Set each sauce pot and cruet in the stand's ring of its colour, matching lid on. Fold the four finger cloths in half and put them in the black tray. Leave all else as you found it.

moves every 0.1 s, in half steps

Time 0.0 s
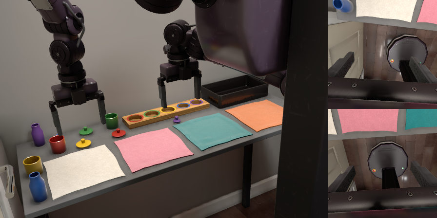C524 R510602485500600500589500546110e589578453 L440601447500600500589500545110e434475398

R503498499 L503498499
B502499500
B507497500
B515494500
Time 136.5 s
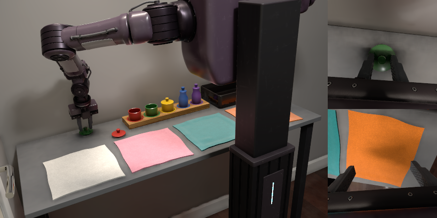C524 R603627584495600498577505564110e665520559 L408658559488597523589500545032e424547482

hold
hold
hold
hold
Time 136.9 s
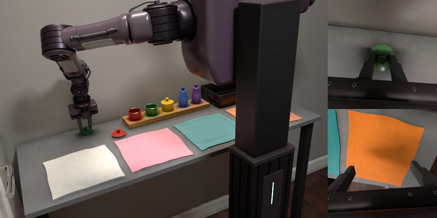C524 R603627584495600498577505564110e665520559 L408658559489597523589499545029e424547482

L501498498501500503497
hold
L501498498500500500497
hold
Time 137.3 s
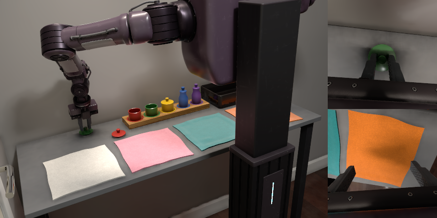C524 R603627584495600498577505564110e665520559 L408657559488596523589500545023e424547481

L501498498500500500497
hold
L501498498500500500497
hold
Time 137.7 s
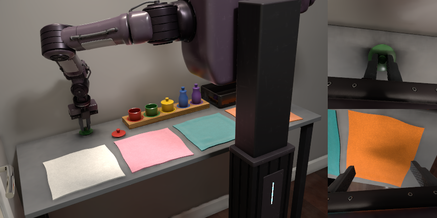C524 R603627584495600498577505564110e665520559 L408657559488597523589500545017e424547481

L501500498500500500497
hold
L503500499500500500497
hold
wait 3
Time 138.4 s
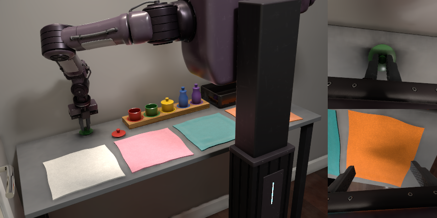C524 R603627584495600498577505564110e665520559 L408657559488597523589500545015e424547482

L504492500
L507482499
L513464502
L523452503
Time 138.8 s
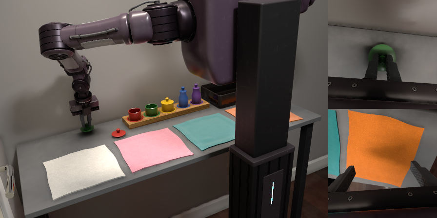C524 R602627584495600498577505564110e665520559 L410652560488597523589500545015e423546480

L537446508500502500500
L550448512500504500500e498478504
L556454518500506500500e499482511
L562462520500506500500
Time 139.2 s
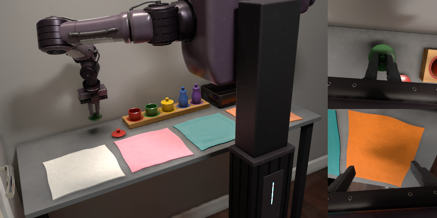C524 R603627584495600498577505564110e665520559 L421642563489596524591500542015e423542479

L568470521500506500500
L570474522500506500500
L570482522500506500500
L570488525500508500500
